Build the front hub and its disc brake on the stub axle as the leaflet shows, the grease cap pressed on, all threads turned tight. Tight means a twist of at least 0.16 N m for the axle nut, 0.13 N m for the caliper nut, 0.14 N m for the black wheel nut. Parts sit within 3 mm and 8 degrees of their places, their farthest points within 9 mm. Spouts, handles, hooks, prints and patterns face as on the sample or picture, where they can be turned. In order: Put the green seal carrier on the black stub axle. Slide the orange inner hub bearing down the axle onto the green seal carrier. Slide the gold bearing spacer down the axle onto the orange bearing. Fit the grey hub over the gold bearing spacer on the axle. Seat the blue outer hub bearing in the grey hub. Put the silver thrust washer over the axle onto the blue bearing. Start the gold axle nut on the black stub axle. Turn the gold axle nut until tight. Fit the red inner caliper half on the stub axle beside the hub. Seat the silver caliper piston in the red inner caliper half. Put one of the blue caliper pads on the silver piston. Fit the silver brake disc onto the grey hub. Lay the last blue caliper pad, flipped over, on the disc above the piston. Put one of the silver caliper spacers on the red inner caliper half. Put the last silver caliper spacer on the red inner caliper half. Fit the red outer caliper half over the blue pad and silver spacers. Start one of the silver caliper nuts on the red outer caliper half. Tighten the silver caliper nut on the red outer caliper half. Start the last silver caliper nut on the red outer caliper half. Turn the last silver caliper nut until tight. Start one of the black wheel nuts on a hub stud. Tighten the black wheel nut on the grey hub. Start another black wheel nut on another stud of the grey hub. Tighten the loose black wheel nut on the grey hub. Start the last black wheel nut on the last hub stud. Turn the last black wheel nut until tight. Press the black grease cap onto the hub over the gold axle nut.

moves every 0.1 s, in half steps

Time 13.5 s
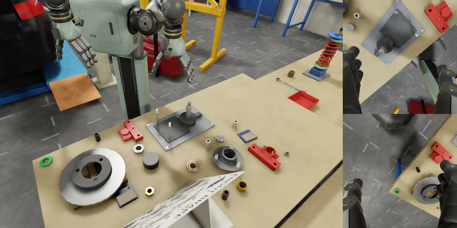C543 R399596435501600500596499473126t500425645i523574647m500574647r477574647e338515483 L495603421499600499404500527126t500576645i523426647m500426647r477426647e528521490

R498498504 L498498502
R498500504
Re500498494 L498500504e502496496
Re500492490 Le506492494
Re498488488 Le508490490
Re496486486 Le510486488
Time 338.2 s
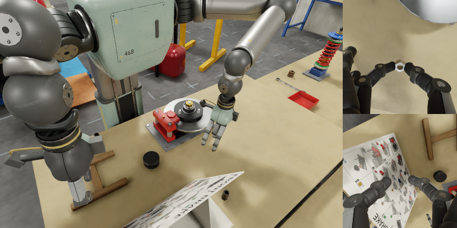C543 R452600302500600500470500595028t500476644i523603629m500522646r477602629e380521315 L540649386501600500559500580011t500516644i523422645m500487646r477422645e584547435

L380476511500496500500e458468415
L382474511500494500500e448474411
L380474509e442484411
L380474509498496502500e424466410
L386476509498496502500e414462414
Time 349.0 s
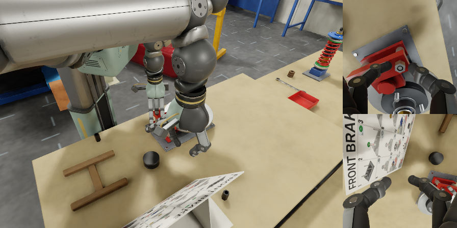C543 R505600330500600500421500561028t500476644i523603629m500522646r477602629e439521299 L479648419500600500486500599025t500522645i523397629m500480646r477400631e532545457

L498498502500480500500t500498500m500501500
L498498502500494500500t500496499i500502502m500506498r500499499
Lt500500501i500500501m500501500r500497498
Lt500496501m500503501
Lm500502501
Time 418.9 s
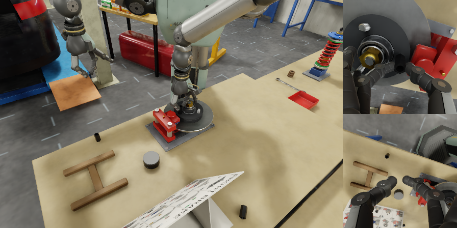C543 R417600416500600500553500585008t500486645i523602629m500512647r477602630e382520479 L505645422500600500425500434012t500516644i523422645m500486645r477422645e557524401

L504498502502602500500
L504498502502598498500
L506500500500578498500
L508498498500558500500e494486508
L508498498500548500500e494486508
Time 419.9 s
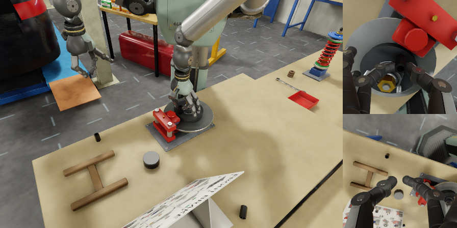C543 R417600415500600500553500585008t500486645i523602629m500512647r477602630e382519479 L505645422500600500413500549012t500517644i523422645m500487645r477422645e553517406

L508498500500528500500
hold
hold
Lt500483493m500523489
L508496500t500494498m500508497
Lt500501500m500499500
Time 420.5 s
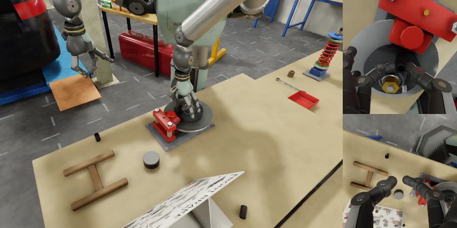C543 R417600415501600500553500585008t500486645i523602629m500512647r477602630e382520479 L505645422499600501419499559014t500518645i523422645m500487646r477422645e553516406

L506498500
Lm500499500
Lt500499499m500499500
Lt500501499m500497500
L504496500t500502499m500496500
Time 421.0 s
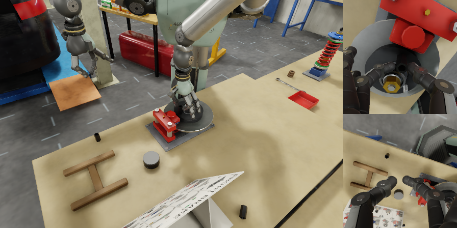C543 R417600415500600500553500585008t500486645i523602629m500512647r477602630e382520479 L505645421500600500419500559020t500522645i523422645m500484646r477422645e553516406

L504486502
L504472500e506476512
L508454492
L514446480i500493496m500498500r500493497
L523470459i500486492r500485491
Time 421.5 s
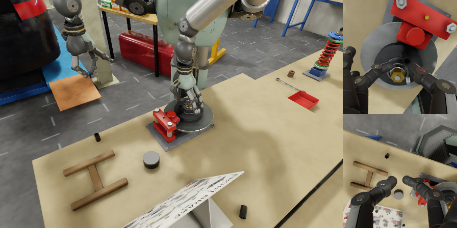C543 R417600416501600500553500585008t500486645i523602629m500512647r477602630e382520479 L507635418500600500419500559024t500523644i523419644m500481646r477418644e558509409

L533504441t500500501i500486492m500497501r500482489
L538522429i500487491e541530475
L538526427t500501501i500489492r500490493e547542469
L533522445i500491494r500493494e543544473
L521514467e532538479
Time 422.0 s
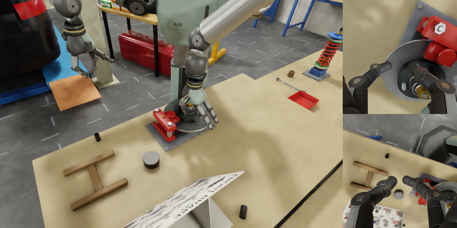C543 R417600415500600500553500585008t500486645i523602629m500512647r477602630e382520479 L516641401500600501419499559027t500524645i523400631m500479647r477400631e570516403

L510504488i500496497e518524488
hold
Lr500499499
hold
Lm500499500
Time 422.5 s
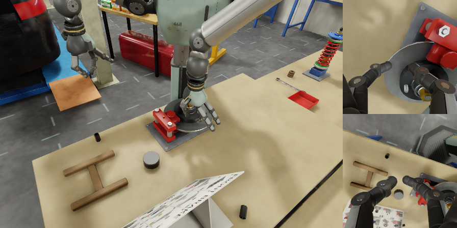C543 R417600416501600500553500585008t500486645i523602629m500512647r477602630e381520479 L517641400500600500419500559027t500524645i523397629m500479647r477398629e572518402

Lt500508502m500492502
Lt500524505m500475504
Lt500537503m500459502
Lt500541499m500457498
Lt500530496
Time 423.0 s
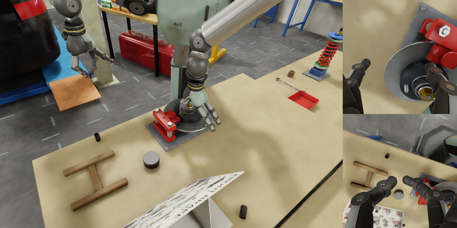C543 R417600416500600500553500585008t500486645i523602629m500512647r477602630e381520479 L517641400500600500419500559108t500561649i523397629m500435649r477398629e572518402

Lt500521495m500486496
Lm500495498
Lt500506498
L504500502500498500500t500501499m500501500
L514502496500488502500t500496499m500505500
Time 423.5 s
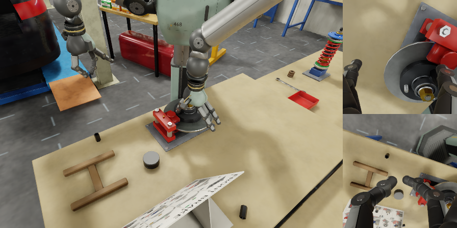C543 R417600416500600500553500585008t500486645i523602629m500512647r477602630e381520479 L517641399500600500418500558126t500574645i523397629m500427647r477398629e572518402

L526506487502474506500t500493500m500508500
L543510475504454510500t500491500m500510500e584542486
L557516467506438514500t500490500m500510500e612560487
L565520458506428516500t500491499m500510499e626570497
L561518457506428518500t500493499m500511499e612564509
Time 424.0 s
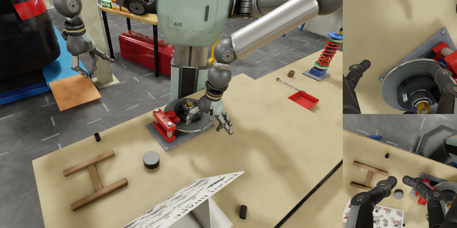C543 R417600415500600500553500585008t500486645i523602629m500512647r477602630e382520479 L530645390488599502401488509099t500560645i523397629m500444647r477398629e596530400

L559520455506426518500t500494500m500511500
L553518455506426516500t500494500m500511500
L551518453508426516500t500493500m500511496
L547518449508424518500t500492500m500511491
L545520449508426518500t500491499m500511487
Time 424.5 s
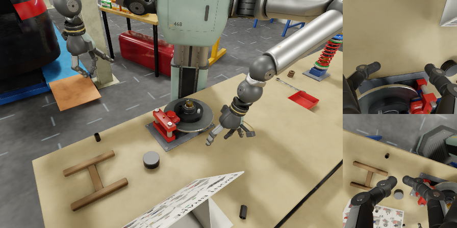C543 R417600416501600500553500585008t500486645i523602629m500512647r477602630e381520479 L544651377472596496422475442072t500552645i523397629m500462640r477398629e620542407

L543520447506426518500t500491497m500510488e549534527
L539520445508426518500t500491494m500509493e539532523
L533520445508426520500t500491491m500503497e530532519
L529520441508426520500t500491488m500503499e524534515
L529518439508426520500t500490489m500504500
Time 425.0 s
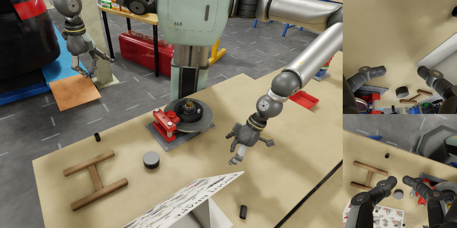C543 R417600415500600500553500585008t500486645i523602629m500512647r477602630e381520479 L553656360463591482483474405047t500536634i523397629m500472631r477398629e630551413

L525520437510426520500t500490493m500503500
L522520435510426520500t500494498m500501499
L516518434508426520500t500501503i500501501m500507497r500501502
L512518434508428520500t500505502i500501500m500501500r500499500
L508518434511428522500t500501499e478532485
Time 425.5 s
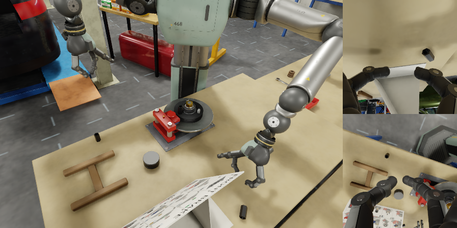C543 R417600415500600500553500585008t500486645i523602629m500512647r477602630e381520479 L559662341465587465552487415038t500533631i523399631m500477630r477397629e631561413

L506520430511426522500t500498498i500499499e469530479
L504518430508428520500e463532477
L502516432508434520500m500499500e459532477
L499510448506448516500t500497499m500501499
L499508468504466510500t500497500m500499500
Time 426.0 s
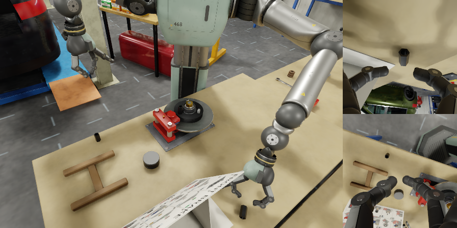C543 R417600415500600500553500585008t500486645i523602629m500512647r477602630e381520479 L559667324473585455590506457036t500529629i523399631m500475630r477398630e622568408

L500502486500484504500t500497500
hold
L500498502
L500498502500500500500
hold
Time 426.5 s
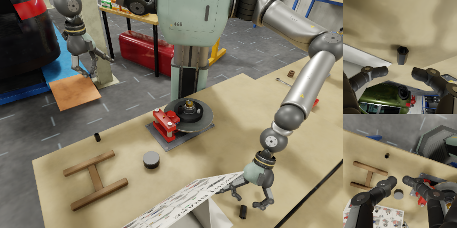C543 R417600416500600500553500585008t500486645i523602629m500512647r477602630e381520479 L560667323474585453592507462035t500527629i523399631m500474631r477398630e620570407

L500500502
L500508500
L500516496
L498524492500498500500
L498528492
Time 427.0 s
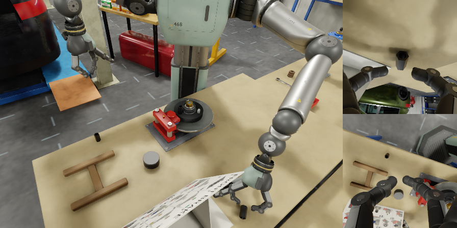C543 R417600415500600500553500585008t500486645i523602629m500512647r477602630e381520479 L559671321475585453592507462035t500527629i523399631m500474631r477398630e618572407

L498528496
L500524498
L500520500
L500516502t500499500m500502500
Lt500496500m500505500
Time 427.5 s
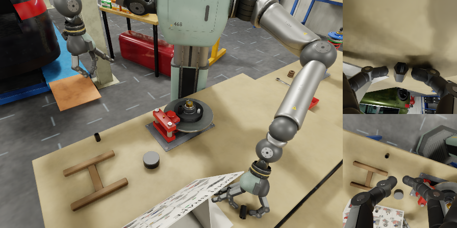C543 R417600416500600500553500585008t500486645i523602629m500512647r477602630e381520479 L559677320474585453592507462034t500527629i523398630m500475630r477398630e615576406

Lt500496500
Lt500496500m500505500
L500504504500500500500t500497500m500505500
Lt500497500m500505500
Lt500497500m500505500
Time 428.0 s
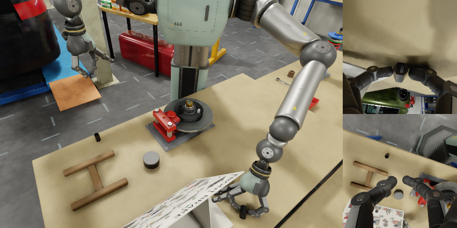C543 R417600416500600500553500585008t500486645i523602629m500512647r477602630e381520479 L559677320474585453592507462022t500522629i523398630m500483631r477398630e615576406

Lt500497500m500505500
Lt500496500m500505500
Lt500500499m500502499
Lt500498498i500502502m500505496r500502501
Lt500495497i500505505m500509494r500505504
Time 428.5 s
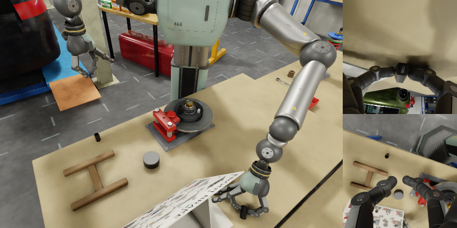C543 R417600415500600500553500585008t500486645i523602629m500512647r477602630e381520479 L559677320474585453592508462018t500521628i523398630m500486630r477400632e615576406

L502502502i500508507r500508506
L502498502t500493498m500509496r500506505
L502496502i500507505m500509497r500504503
L504488502i500508506
L504480502i500506505r500501501
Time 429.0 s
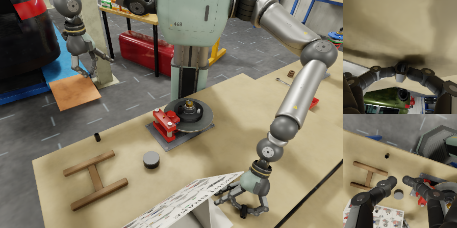C543 R417600415500600500553500585008t500486645i523602629m500512647r477602630e381520479 L559675320474585454592508462016t500520628i523404635m500486631r477410639e616575406

L504464512502496502500i500506505m500510495
L503452526508492506500t500496498i500507505m500507496r500501501
L509454554516486512500t500498499i500505503m500505497e536470515
L510462576526480519500t500497499i500502501m500506497r500499499
L512468590533478523500i500503502m500507497
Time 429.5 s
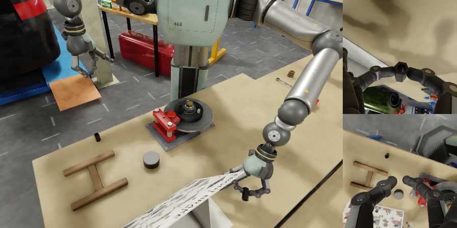C543 R417600416500600500553500585008t500486645i523602629m500512647r477602630e381520479 L560665333469588463594523476016t500520629i523411640m500486631r477411640e625569410

L514470592533476525500t500496498i500505503m500508496r500501500
L514472594533476525500t500495498m500509495r500503502
L512472594535476523500t500494497i500503501m500510494r500505503
L506472596537476523500i500502501r500505503e543488541
L502472596537476523500t500493497i500503501m500511494r500502501e541488543
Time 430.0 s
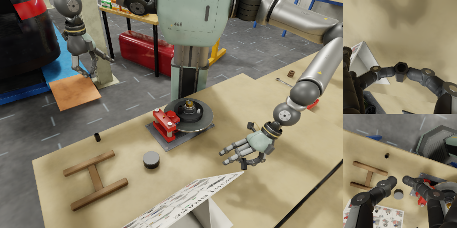C543 R417600416500600500553500585008t500486645i523602629m500512647r477602630e381520479 L563658359455588482588546508016t500520628i523416643m500486631r477416643e639567422

L496472594537476523500i500504502r500502501e535494539
L490470592539474521500
L482470592540476519500i500503501r500502501
L474470589542478517500
L466470585542478515500
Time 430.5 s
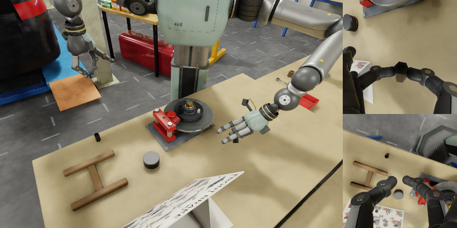C543 R417600416500600500553500585008t500486645i523602629m500512647r477602630e382520479 L559651381443582500574552542015t500519628i523421645m500486631r477418643e648565433

L460472583542478513500
L452472581542478511500
L448472577542480509500
L442472573542482509500e492504488
L440474569542484507500
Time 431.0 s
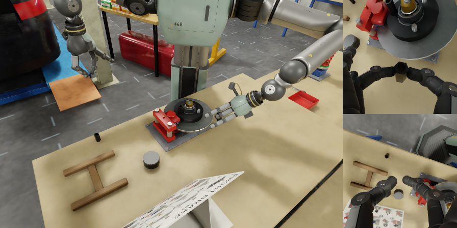C543 R417600415500600500553500585008t500486645i523602629m500512647r477602630e382520479 L543642405432571521557533575015t500519628i523422645m500486631r477418644e649567434

L438474570542484507500
L438474570542484507500
L442474565540484507500
L447482561536486507500
L461504547528488505500
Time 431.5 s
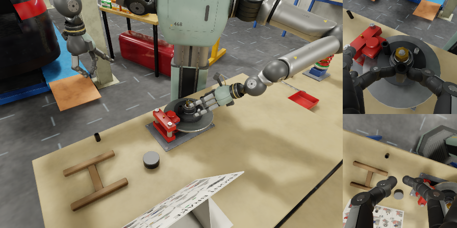C543 R417600416500600500553500585008t500486645i523602629m500512647r477602630e381520479 L527637422425556534544505589015t500519628i523422645m500486631r477418644e646572431

L475524531518492504500
L488528514
L496520506502500502500t500496499i500501501m500509496r500501500
L502510502t500497500i500499500m500506497
L502504502i500497499r500500499
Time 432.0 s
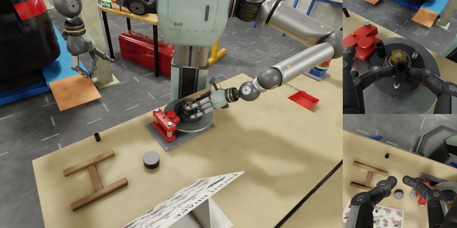C543 R417600415500600500553500585008t500486645i523602629m500512647r477602630e381520479 L525642425423553536542500591016t500520629i523421645m500486631r477419644e644576430

Lt500497499i500496498r500499499
Li500496498r500498499
hold
L504500498500500504500
L508502494502500508500i500499499r500499499
L510506492502500508500
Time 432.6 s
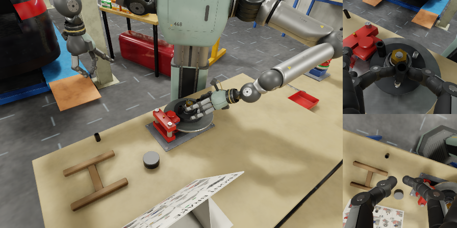C543 R417600415500600500553500585008t500486645i523602629m500512647r477602630e381520479 L525643424422551536542501591016t500520629i523417643m500486631r477417643e644576431

L510506492502500508500
L506508496
L502510500
L498510502
L500510502
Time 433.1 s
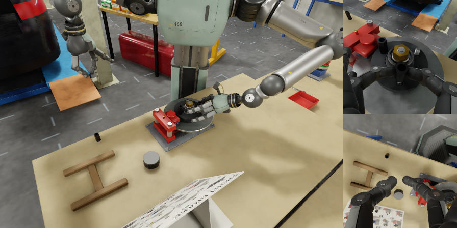C543 R417600415500600500553500585008t500486645i523602629m500512647r477602630e381520479 L526645423420547537542501591016t500520629i523417642m500486631r477416642e644578431

L500512502
L500512502
L500510502
L500508502e496500494
L500506502e496500494
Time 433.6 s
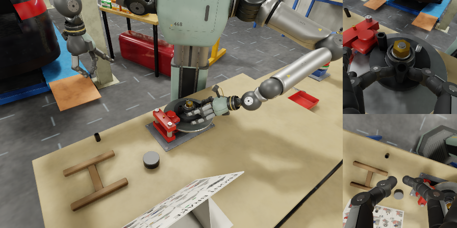C543 R417600415500600500553500585008t500486645i523602629m500512647r477602630e381520479 L527649422420547537542501591016t500520629i523417642m500486631r477416642e643579431

L500502502t500496498e500498498
Lt500495498i500501501m500507497r500501501
Li500503502m500508496r500503502
Lt500496499m500507497
L500500502t500499499i500501500m500502499r500501500
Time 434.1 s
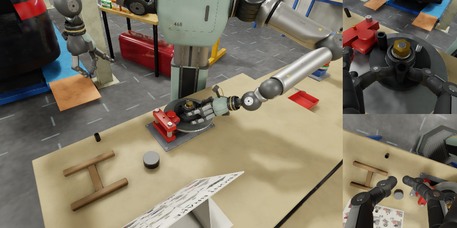C543 R417600415500600500553500585008t500486645i523602629m500512647r477602630e382520479 L527649422420548537542501591016t500520629i523419644m500486631r477419643e643579431

L500498502t500501500i500498499m500499500r500498499
hold
Lt500501500i500498499m500499500r500498499
Lt500501500m500499500
Lt500503500m500497500
Lt500508501i500494496m500490500r500494496
L500498502t500510500i500487492m500488500r500488493
L504488500t500507500i500485490m500491500r500488493
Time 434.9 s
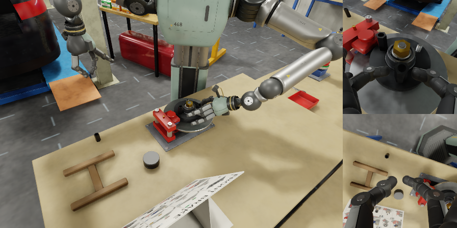C543 R417600415500600500553500585008t500486645i523602629m500512647r477602630e381520479 L526648422420548537542501591035t500529629i523408637m500475631r477408637e643579431

L508474500498500500500t500502500i500488492m500496500r500490493
L512456498494506500500i500493494r500492494
L514446496488514498500t500499500r500494495
L510452496476532493500i500497498
L504468496462550489500
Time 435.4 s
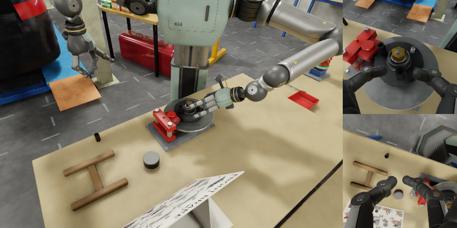C543 R417600416500600500553500585008t500486645i523602629m500512647r477602630e381520479 L529637421428556542557512581038t500529629i523398629m500473631r477398630e644573429

L498482498456558489500r500499499
L496490500456558487500e440462429
L496490504456558485500e434456432
L496490504454558485500e428454434
L496490504454558485500e425454440
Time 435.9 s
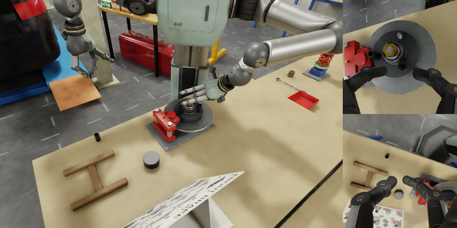C543 R417600415500600500553500585008t500486645i523602629m500512647r477602630e381520479 L528635422461582543591527531038t500529629i523397629m500473631r477398629e628562411

L496490504456556485500e423452444
L496492504454556483500e413444450
L496492504454556483500e405424456
L498492504456556483500e397402466
L498492506456554483500e393398477
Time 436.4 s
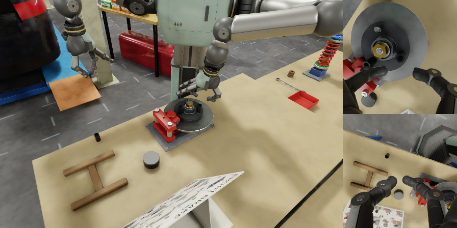C543 R417600415500600500553500585008t500486645i523602629m500512647r477602630e382520479 L528634422492598516595512471038t500529629i523397629m500473631r477398629e605544399

L500492506464546487500e406420490
L500494506474534491500e426448498
L502498504486516494500
hold
L504500500500500500500
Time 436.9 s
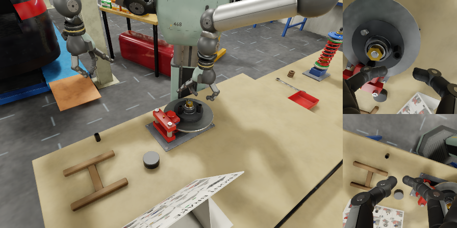C543 R417600415500600500553500585008t500486645i523602629m500512647r477602630e382520479 L527633422500600500587500451038t500529629i523397629m500473631r477398629e588531398

hold
hold
L500498504
hold
Lt500501502m500498502
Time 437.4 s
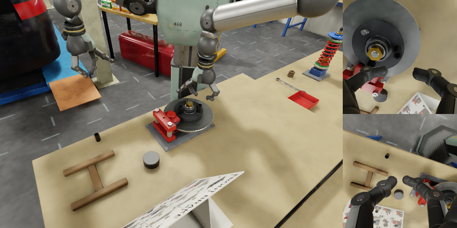C543 R417600416501600500553500585008t500486645i523602629m500512647r477602630e381520479 L527633422500600500587500451038t500529629i523397629m500473631r477398629e588531398

Lt500510510m500488510
Lt500526517m500471516
Lt500540514m500465513
Lm500471506
Lt500524500m500480500
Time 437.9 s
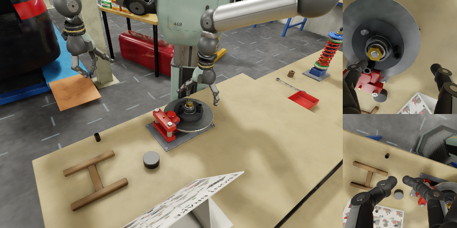C543 R417600415500600500553500585008t500486645i523602629m500512647r477602630e381520479 L527633422500600500587500451117t500568647i523397629m500433647r477398629e588531398

Lt500511498
hold
hold
L502506502t500498499m500504500
L502512504t500494499m500508500
L502514504t500491500m500510500
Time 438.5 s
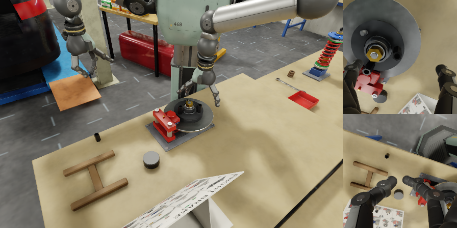C543 R417600416500600500553500585008t500486645i523602629m500512647r477602630e381520479 L527634423500600500587500451123t500572645i523397629m500431647r477398629e588532397

L500512504t500490500m500510500
L502508504t500490500m500510500
Lt500492500m500511500
Lt500493500m500511500
Lt500494500m500511500
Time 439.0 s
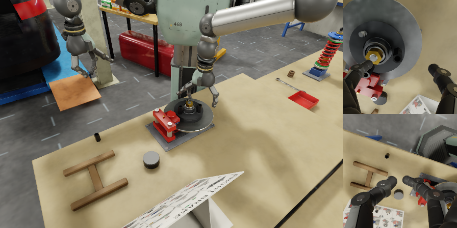C543 R417600415500600500553500585008t500486645i523602629m500512647r477602630e381520479 L527636423500600500587500451094t500559645i523397629m500447647r477398629e587534397

Lt500493500m500511500
Lt500493500m500512500
Lt500492500m500512500
Lt500491500m500512500
Lt500491500m500512500
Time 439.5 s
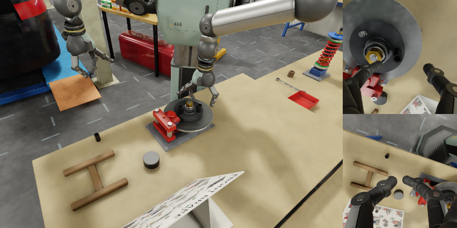C543 R417600415500600500553500585008t500486645i523602629m500512647r477602630e381520479 L527636423500600500587500451067t500549646i523397629m500464647r477398629e587534397

Lt500491500m500512500
Lt500491500m500505500
Lt500491500m500505500
Lt500490499m500503500
Lt500489499m500503500
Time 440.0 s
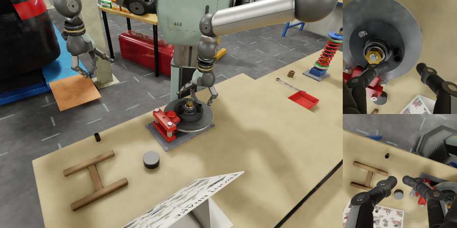C543 R417600415500600500553500585008t500486645i523602629m500512647r477602630e381520479 L527636423500600500587500451044t500537645i523397629m500475647r477398629e587534397

Lt500488500
Lt500498500m500505499
Lt500495499i500504503m500510497r500504503
Lt500498500i500500499m500499500r500500499
Li500499499m500499500r500499499
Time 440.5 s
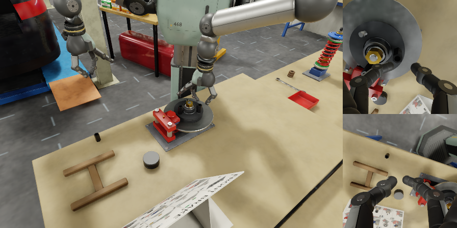C543 R417600415500600500553500585008t500486645i523602629m500512647r477602630e381520479 L527636423500600500587500451028t500528645i523400631m500482645r477400631e587534397

Lt500497500m500495501
Lm500497501
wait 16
L500500502
L498508506500500502500
L496516508
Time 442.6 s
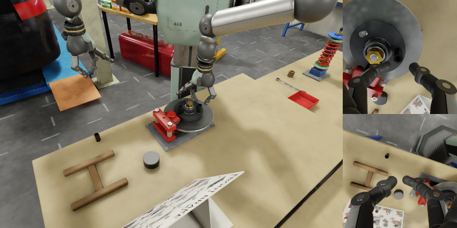C543 R417600416500600500553500585008t500486645i523602629m500512647r477602630e381520479 L527637423500600500587500451030t500525645i523397629m500477647r477398629e587535397

L496522508
L498526506
L500524504
L502518502
L504510502
